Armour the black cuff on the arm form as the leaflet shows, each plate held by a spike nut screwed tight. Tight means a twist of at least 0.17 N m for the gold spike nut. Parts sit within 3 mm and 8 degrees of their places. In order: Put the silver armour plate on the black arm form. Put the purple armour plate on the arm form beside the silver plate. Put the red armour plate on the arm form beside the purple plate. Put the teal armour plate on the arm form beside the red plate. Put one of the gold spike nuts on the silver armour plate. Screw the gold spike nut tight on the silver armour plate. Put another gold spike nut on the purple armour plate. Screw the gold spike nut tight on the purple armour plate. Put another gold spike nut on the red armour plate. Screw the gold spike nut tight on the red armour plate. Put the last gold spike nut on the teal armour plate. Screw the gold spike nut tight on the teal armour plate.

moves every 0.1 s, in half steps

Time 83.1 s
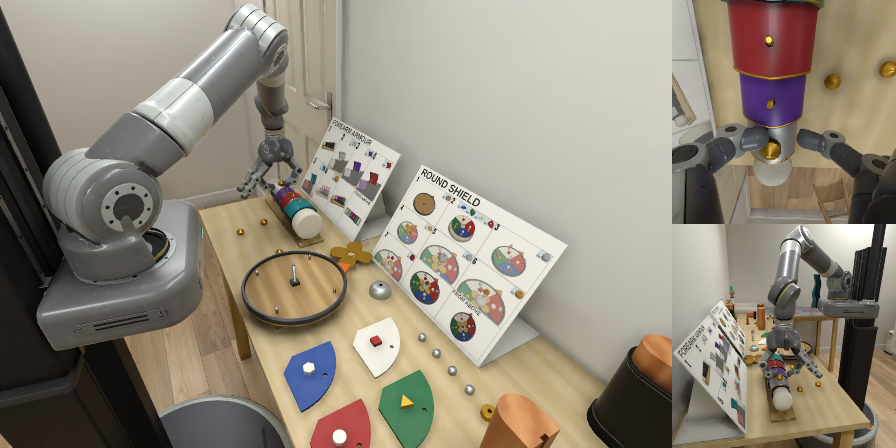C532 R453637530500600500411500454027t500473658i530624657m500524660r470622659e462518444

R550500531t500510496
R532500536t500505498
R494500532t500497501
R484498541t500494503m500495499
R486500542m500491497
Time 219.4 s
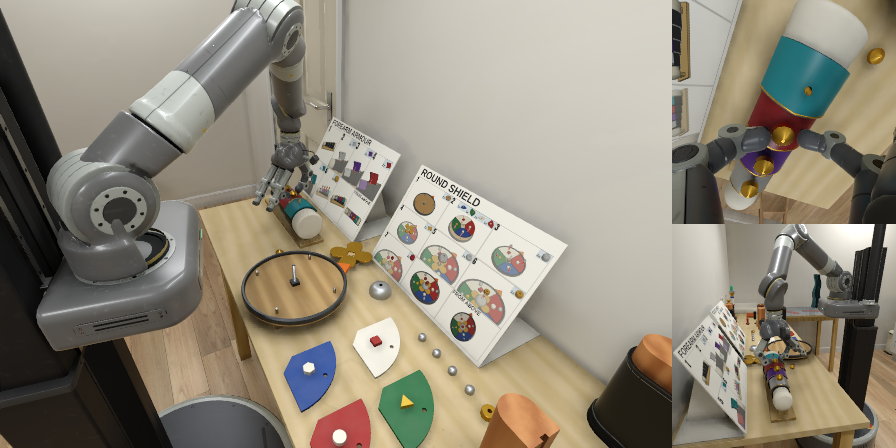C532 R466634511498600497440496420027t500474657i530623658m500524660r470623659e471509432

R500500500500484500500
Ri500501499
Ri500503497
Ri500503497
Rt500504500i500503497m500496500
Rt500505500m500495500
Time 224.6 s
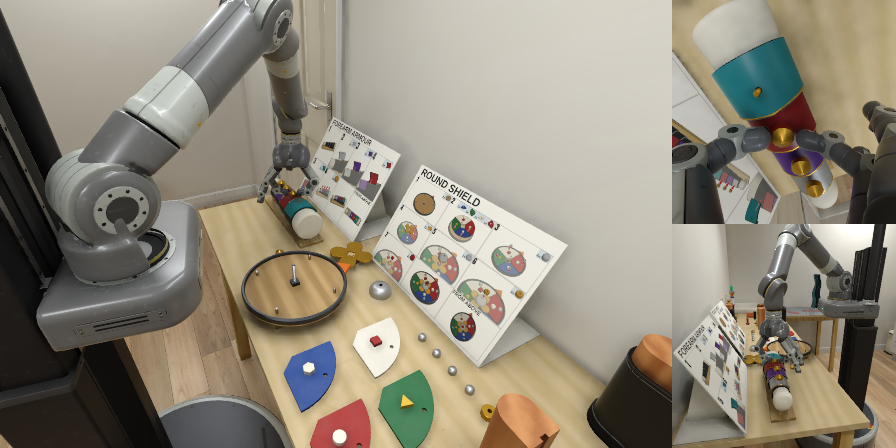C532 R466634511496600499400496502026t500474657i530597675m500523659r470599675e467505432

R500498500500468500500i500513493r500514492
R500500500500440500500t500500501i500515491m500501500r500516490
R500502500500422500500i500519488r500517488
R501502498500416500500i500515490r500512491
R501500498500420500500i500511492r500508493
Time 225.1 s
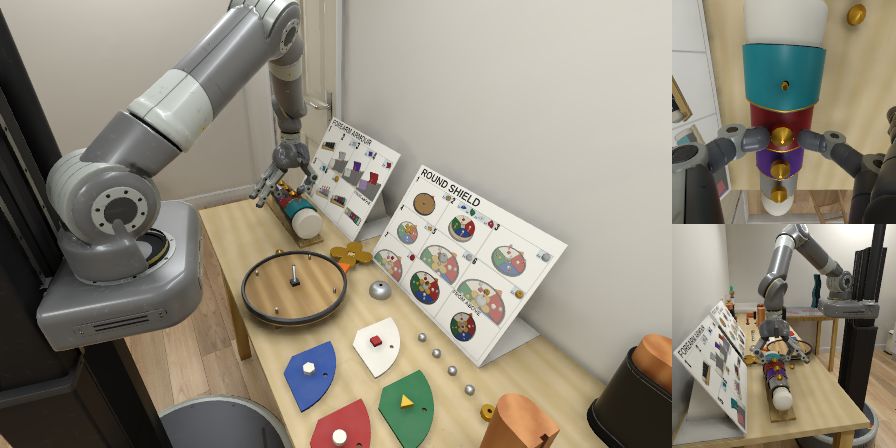C532 R466634511497600497415496447028t500473657i530618662m500524660r470620662e470508432

R500498500500430500500i500506495r500505496
R500500500500448500500r500503497
R500500500500466500500i500502498r500504496
R500500500500484500500r500502498
hold
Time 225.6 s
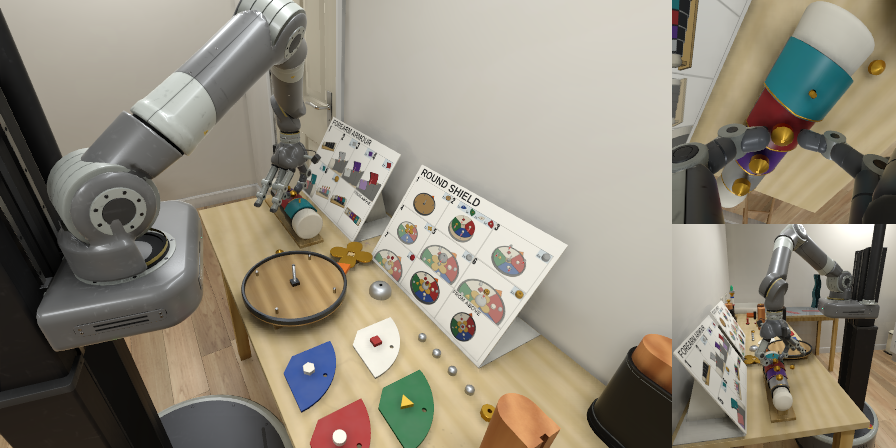C532 R466634511498600496446496416028t500473658i530624657m500524660r470624657e472510431

hold
Rt500504500m500496500
Rt500505500
Rm500496500
Rt500499500m500496500
Rt500501499i500500501m500497499r500499501
Rt500506496i500496503m500489494r500494505
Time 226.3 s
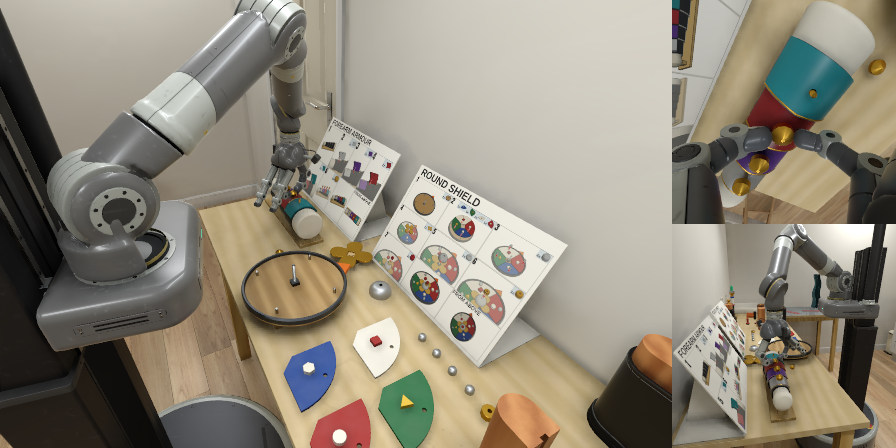C532 R466634511499600497446496416021t500475658i530625657m500520660r470624657e472510431

Rt500512494i500493506m500482490r500493506
Rt500513493i500493506m500480489r500493506
Rt500514494i500492506m500480490r500492506
R501500498500502500500i500492506r500492506
R501502498500508500500i500492506r500492506
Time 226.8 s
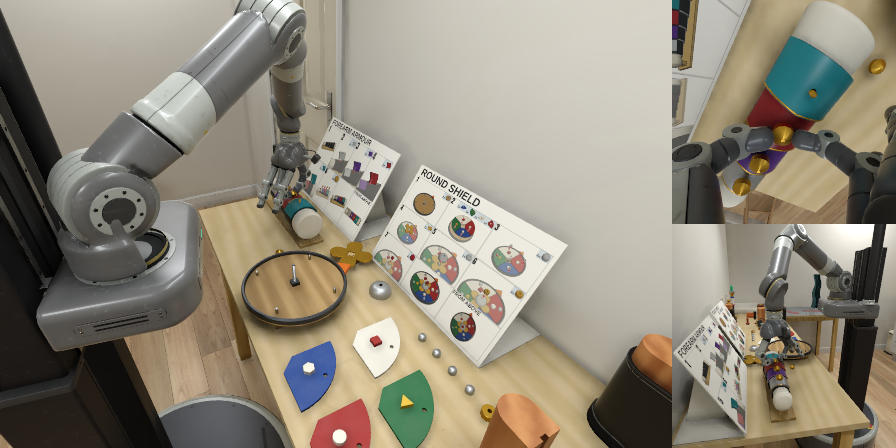C532 R466634511498600497445496417017t500477657i530613666m500518659r470613667e472510431

R501506498500516500500t500514493i500492505r500492505
R501510498500528500500i500492505r500492505
R501512498500538500500i500492505r500493504
R501512498500540500500i500492505r500493504
R501512498500540500500t500513494i500492504m500479489
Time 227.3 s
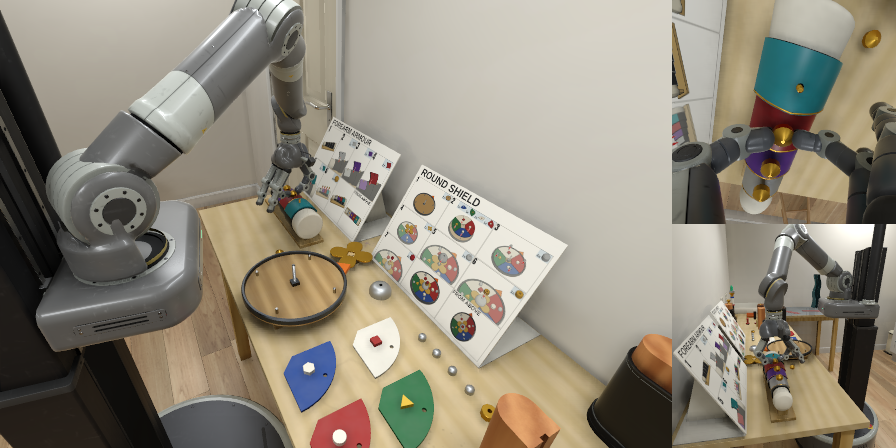C532 R466634511498600497425497434017t500478657i530602673m500519659r470603673e471509432

R500512500500542500500
R502512496500544500500r500497501
R502510496500542500500i500497501
R502510496499542502500
R501512498499544502500r500497501
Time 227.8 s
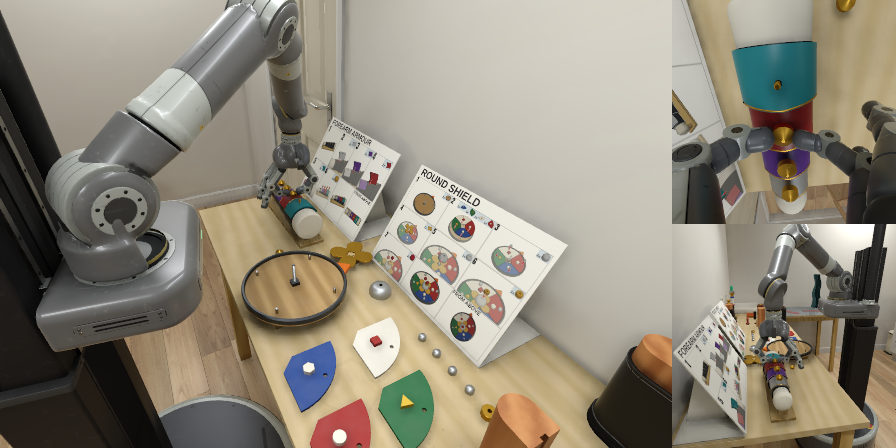C532 R466634512497600499404496471017t500478656i530595676m500519659r470598675e469507432

R501512498500544500500
R500510496498542499500
R501510494498540499500
R500512496500526500500
hold
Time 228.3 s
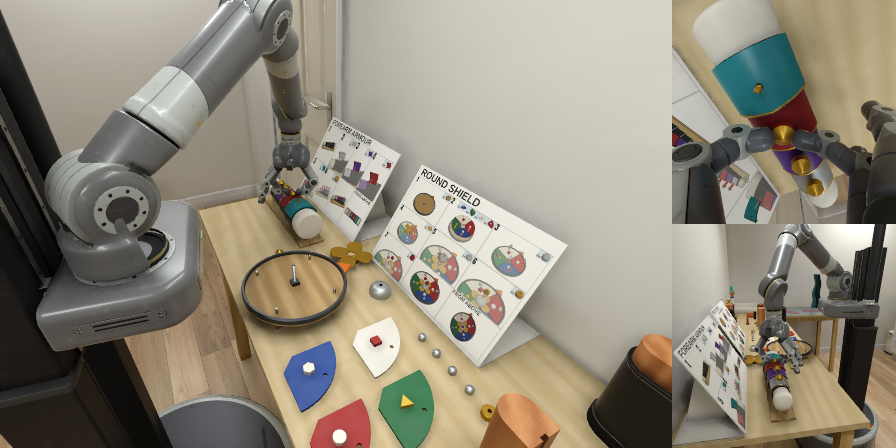C532 R466634512497600500400497501017t500478656i530595676m500518658r470595676e466506433

R501510494
hold
Rt500509496m500484492
R501506494t500503499m500494498
R501500494t500499500m500500501
R501498494t500498500m500502500
R500498496t500497500m500503500
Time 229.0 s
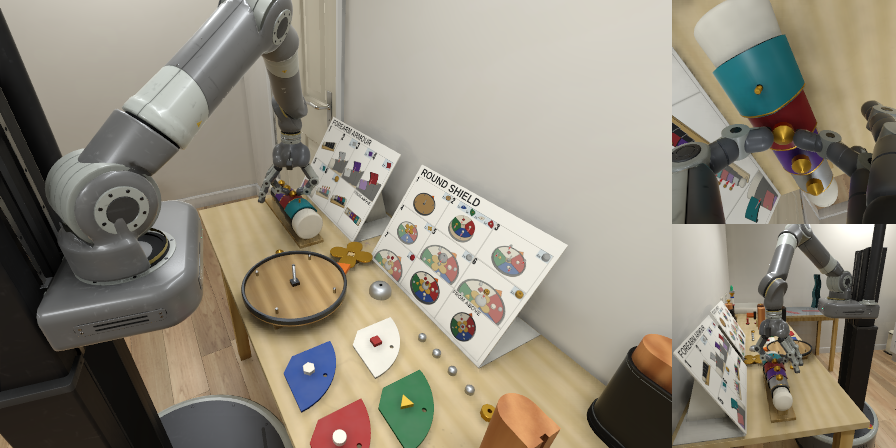C532 R466634512497600500400497501020t500477657i530595676m500520660r470595676e466505433

R499498497t500496500m500503499
Rt500492502i500514492m500508500r500514493
R500498500t500494501i500520489m500506501r500520489
R500498500t500496501i500520488m500505501r500522486
Ri500517488r500514490
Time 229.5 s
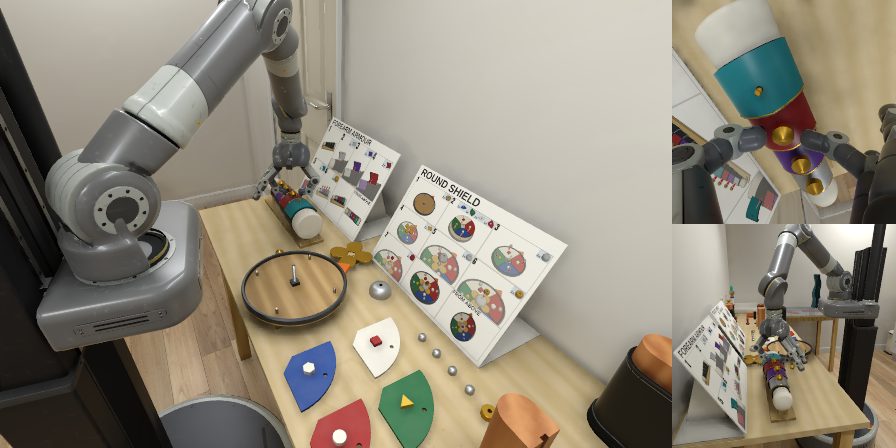C532 R466633511497600500400497502035t500470658i530612667m500528660r470613666e466505432

Ri500511491r500510492
R499496497i500508494r500506495
R497472481r500504496
R493450462i500502499
R487452426499502502500
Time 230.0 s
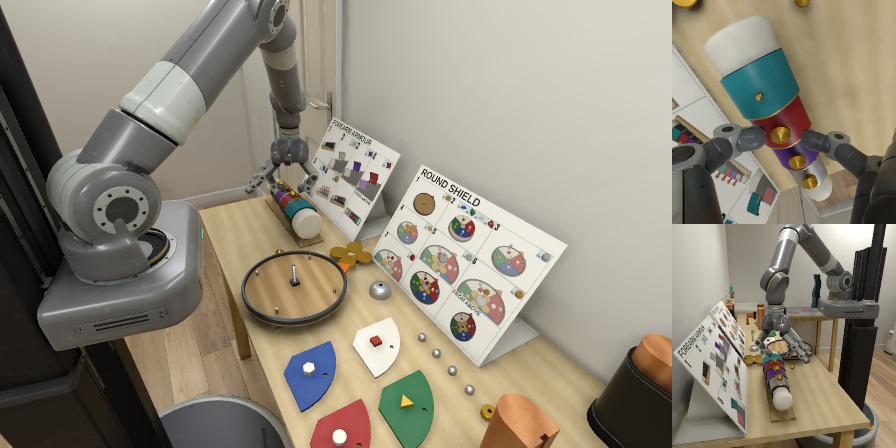C532 R466629509497600500400497501036t500469658i530625657m500528660r470623658e465499428

R482470398499504502500r500501499
R480492384
R480510384499502502500
R481542397
R486570415497502501500
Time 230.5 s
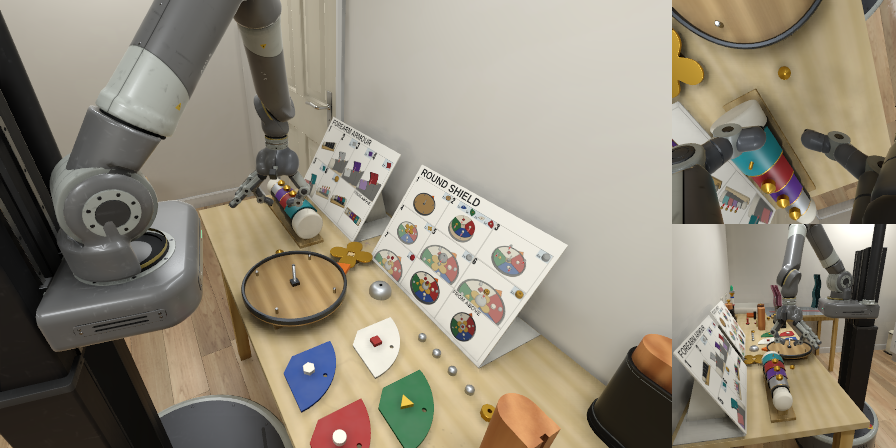C532 R460628478496600501400496504036t500469658i530624657m500528660r470624657e462485411

R491580443
R493578471
R498564486
R499546493
R499524497
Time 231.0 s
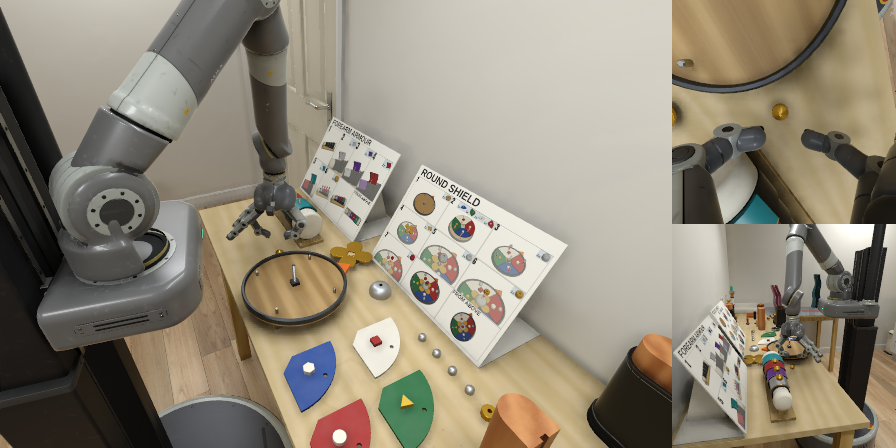C532 R459647469496600499400496505036t500469658i530624657m500528660r470624657e466492419

hold
hold
hold
R503524499
R503550497502500501500
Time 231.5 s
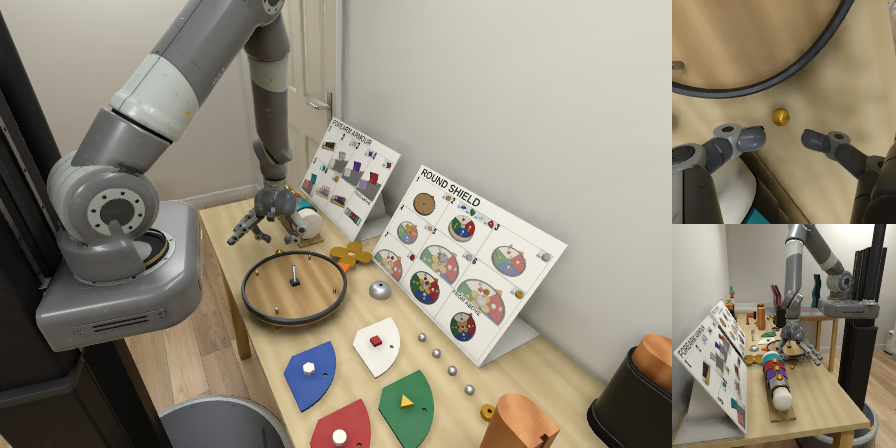C532 R459651469496600500400496505036t500469658i530625657m500528660r470624657e466494421

R503554497
R503544499
R500530500
R500520500501500498500
R500510500
